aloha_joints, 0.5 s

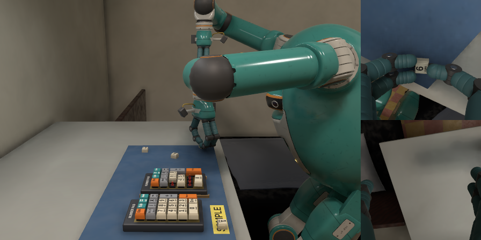R joints 125 69 -67 119 116 -98 -8, 392 -133 220, 0 0 -100, 0 100 0, 126, tips 0 -75 146, 12 74 147, -12 74 147. L joints 96 60 -70 128 -94 89 35, 381 121 21, -1 1 -100, 58 -82 -1, 11, tips 0 16 129, 12 -13 131, -12 -13 131. Torso joints 403. Camera 337 1071 349, 11 -96 -25, -99 -12 -1
[1.682, 1.050, -1.221, 2.234, -1.642, 1.550, 0.604, 0.09, 0.000, 0.016, 0.129, 0.012, -0.013, 0.131, -0.012, -0.013, 0.131, 2.173, 1.202, -1.173, 2.080, 2.021, -1.706, -0.148, 1.00, 0.000, -0.075, 0.146, 0.012, 0.074, 0.147, -0.012, 0.074, 0.147, 0.403]

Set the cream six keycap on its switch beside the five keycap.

[1.691, 1.272, -1.117, 2.268, -1.506, 1.577, -0.054, 0.00, 0.000, 0.012, 0.127, 0.012, -0.009, 0.129, -0.012, -0.011, 0.129, 2.173, 1.202, -1.173, 2.080, 2.021, -1.706, -0.148, 1.00, 0.000, -0.075, 0.146, 0.012, 0.074, 0.147, -0.012, 0.074, 0.147, 0.403]
